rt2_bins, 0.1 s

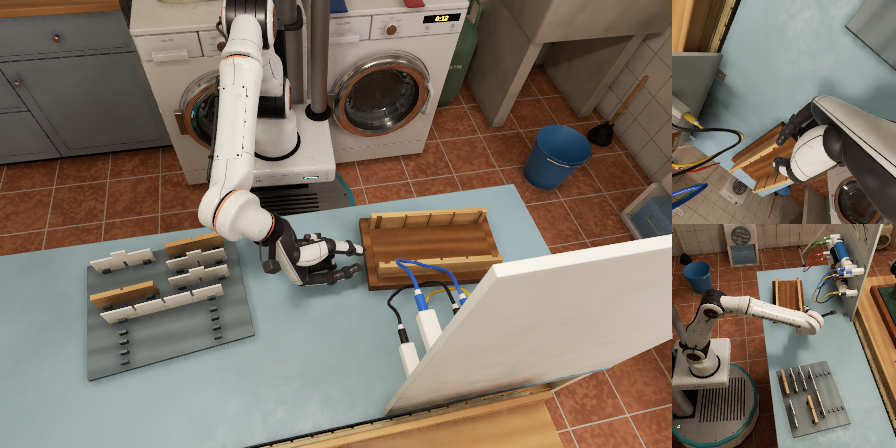R 627 153 948, -10 97 -22, 15 -20 -97, 6, tips 19 45 176, 30 88 178, 8 57 90, -14 54 84, -30 54 78. Camera 1043 23 1733, -54 11 -84, 13 99 5

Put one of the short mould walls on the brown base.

0 130 120 129 123 115 134 243 128 128 128 128 128 128 128 128 128 128 128 128 128 128 128
